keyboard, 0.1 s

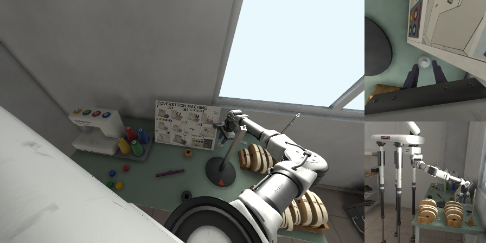R 269 685 489, -11 99 -2, -21 0 98, 34. Base. Head 29 46. Camera 1480, 0 72 70, 100 0 0

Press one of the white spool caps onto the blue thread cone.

-
